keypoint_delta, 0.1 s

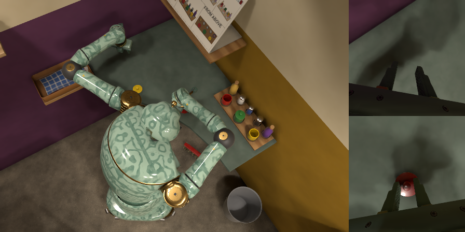R 103 1422 684, 14 97 20, 83 0 -56, 27. L -238 1369 1016, 5 97 24, 97 1 -24, 37. Base. Camera 1451, 3 91 41, 100 -3 0

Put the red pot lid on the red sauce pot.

R500501499523499486478499516 L500500500
